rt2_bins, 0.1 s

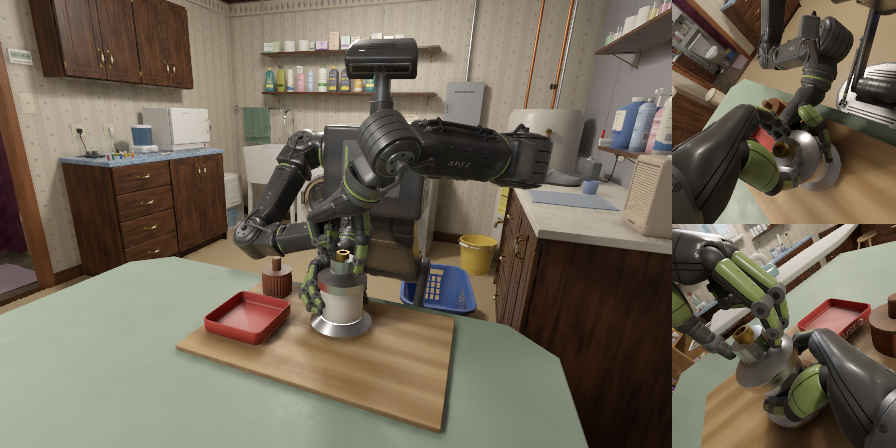R 509 75 51, 68 60 -42, 67 -75 0, 63, tips 16 9 124, 25 86 125, 7 87 125, -10 43 56, -22 41 51. L 511 77 126, 0 3 -100, 50 86 2, 49, tips 14 -15 124, 24 -78 125, 6 -79 125, -10 -42 57, -21 -40 52. Base. Camera 1017 256 355, -89 -34 -29, -36 93 2

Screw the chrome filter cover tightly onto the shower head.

0 128 128 128 128 128 128 127 128 128 128 128 128 128 128 128 128 128 128 128 128 128 128 128 128 128 127 128 169 116 128 127 128 128 129 128 128 128 128 128 128 128 128 128 128 128 128 128
